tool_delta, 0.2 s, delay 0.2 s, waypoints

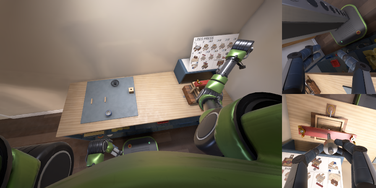R 624 563 518, -3 100 -3, -92 -4 -40, 24, tips 0 -19 144, 12 22 146, -12 22 146. L -165 808 -13, 51 82 -25, -65 56 51, 44, tips 0 31 146, 12 -30 147, -12 -30 147. Base. Head -9 60. Camera 1726, 0 87 50, 100 0 0

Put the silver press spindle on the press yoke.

R500500510502499500485t500522491i500480493m500480493 L500500500500500500499t500500500i500500500m500500500 B500501500 E498500
